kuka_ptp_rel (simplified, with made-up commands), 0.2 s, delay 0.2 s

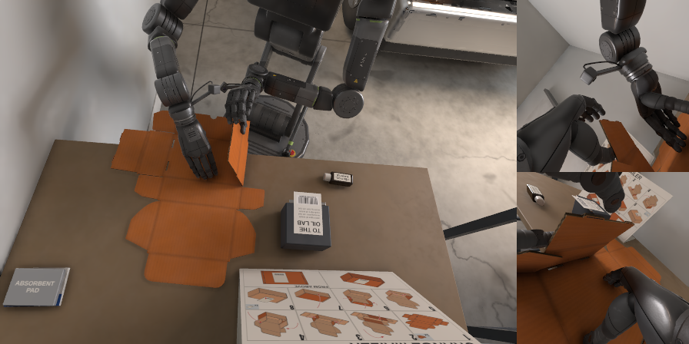R joints 50 23 -48 83 57 -63 -6, 545 -48 816, -5 11 -99, 69 72 5, 96, tips 15 -13 122, 21 105 124, 4 107 125, -13 107 122, -28 104 102. L joints 34 13 -78 102 -78 -87 62, 471 17 933, 90 38 -22, -34 27 -90, 62, tips 14 -9 124, 21 -86 125, 4 -86 125, -13 -87 122, -28 -89 109. Torso joints 275. Base. Camera 873 176 1570, -42 -8 -90, -38 92 10

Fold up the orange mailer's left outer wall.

R: GRIP(88.9)
L: PTP_REL {A1 -2.46, A2 6.25, A3 -0.96, A4 5.45, A5 -2.20, A6 -2.05, A7 3.85}
L: GRIP(61.5)
L: SET_thumb({thumb_x 1.1, thumb_y 0.7, thumb_z -0.1})
